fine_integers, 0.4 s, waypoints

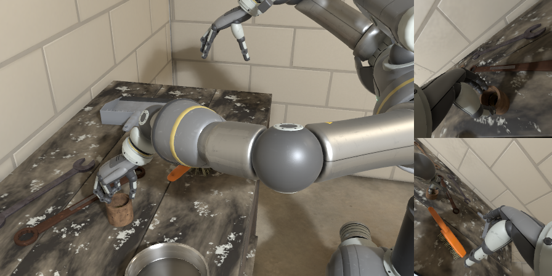R 595 -1 1164, 0 0 -100, 100 0 0, 81, tips 13 -10 103, 18 89 104, 3 90 105, -11 90 102, -24 88 86. L 780 260 925, 0 0 -100, -94 -34 0, 35, tips 12 -10 105, 20 -58 105, 4 -58 105, -9 -35 47, -18 -35 43. Camera 445 881 1465, 19 -84 -50, -98 -21 0
59543,-75,116433,-22234,-22186,8,8060,1252,-1035,10329,1776,8898,10428,330,8962,10528,-1055,8989,10218,-2367,8784,8577,78019,25957,92484,-25668,18032,6,3533,1242,-1018,10454,2050,-5783,10546,416,-5839,10546,-851,-3464,4724,-1820,-3473,4282

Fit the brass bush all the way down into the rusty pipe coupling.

59539,-59,116427,-22229,-22191,13,8060,1252,-1034,10329,1776,8898,10428,330,8961,10528,-1056,8989,10218,-2367,8783,8577,75913,25150,92725,-25680,18019,17,5820,1234,-81,10474,1958,-7401,10557,541,-7425,10556,-851,-3364,5224,-1823,-3321,4701
